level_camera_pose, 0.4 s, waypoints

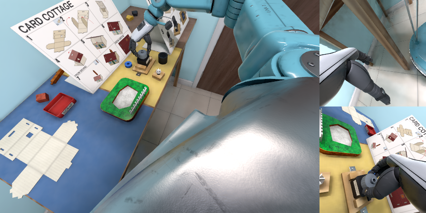R -87 376 499, 0 100 0, -96 0 -29, 37, tips 15 20 124, 21 72 125, 4 72 125. L -247 729 -307, 0 100 0, 41 0 -91, 96, tips 15 12 123, 21 -106 124, 4 -106 125. Base. Camera 1237, 0 89 47, 100 0 0
R478594375500600500404500471037t500500500i500500500m500500500 L438682173500600500541500409096t500500500i500500500m500500500 B500500500

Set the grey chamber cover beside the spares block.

R482586374500600500403500476022t500521495i499485496m501493498
